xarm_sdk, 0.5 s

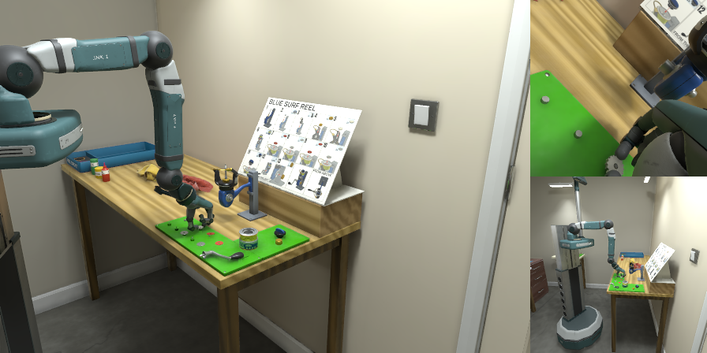R 442 274 812, 0 0 -100, 83 55 0, 7, tips 17 29 106, 18 59 108, 7 44 68. Base. Camera 419 -990 1391, 17 94 -30, 98 -18 0
arm.set_servo_cartesian([441.9, 273.7, 812.4, -179.7, -0.1, 123.7])
arm.set_gripper_position(66)
arm.move_thumb(17.4, 28.9, 106.0)
arm.move_index(18.4, 59.1, 108.0)
arm.move_middle(6.6, 43.5, 68.0)
base.move(0.0, 0.0, 0.0)

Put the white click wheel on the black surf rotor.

arm.set_servo_cartesian([441.1, 273.8, 822.4, -179.7, -0.2, 123.8])
arm.set_gripper_position(40)
arm.move_thumb(17.2, 29.5, 105.3)
arm.move_index(18.7, 55.3, 106.3)
arm.move_middle(6.6, 44.5, 65.1)
